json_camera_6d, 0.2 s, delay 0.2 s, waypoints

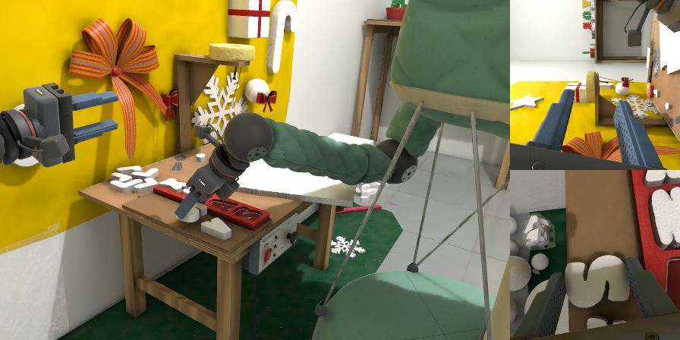R -129 72 839, -56 63 53, 46 -30 84, 59. L -240 -96 672, 63 -32 70, -19 82 54, 41. Camera 827, 5 -93 -36
{"right": {"position": [-0.129, 0.072, 0.839], "rotation": [-0.687, -0.717, 0.119, 0.458, -0.300, 0.837], "gripper": 0.059}, "left": {"position": [-0.240, -0.096, 0.672], "rotation": [0.749, 0.482, -0.454, -0.194, 0.816, 0.545], "gripper": 0.041}}

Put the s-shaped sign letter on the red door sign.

{"right": {"position": [-0.078, 0.052, 0.842], "rotation": [-0.764, -0.529, -0.369, -0.186, -0.367, 0.911], "gripper": 0.054}, "left": {"position": [-0.241, -0.095, 0.673], "rotation": [0.742, 0.485, -0.463, -0.190, 0.814, 0.550], "gripper": 0.041}}
